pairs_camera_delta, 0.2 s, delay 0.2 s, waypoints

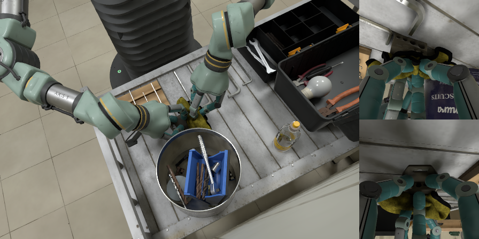R -2 5 691, 58 5 81, -15 -97 17, 19, tips 0 -17 146, 16 9 147, -15 9 146. L 52 -22 673, -22 69 69, 97 20 11, 5, tips 0 7 146, 9 -8 146, -10 -8 147. Base. Camera 643, -12 -43 -90

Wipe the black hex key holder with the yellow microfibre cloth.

R: position x=+0 y=+2 z=+8 rotation rx=-0.1 ry=-0.8 rz=+0.2 grip=+7 thumb thumb_x=+0 thumb_y=-7 thumb_z=+3 index index_x=+5 index_y=-1 index_z=+2 middle middle_x=-1 middle_y=+1 middle_z=+0 | L: position x=-21 y=-28 z=+22 rotation rx=+1.0 ry=+0.6 rz=-0.4 grip=+27 thumb thumb_x=+0 thumb_y=-28 thumb_z=-19 index index_x=-32 index_y=+21 index_z=-29 middle middle_x=+33 middle_y=+21 middle_z=-30 | base forward=+0 left=+0 turn_left=+0.0
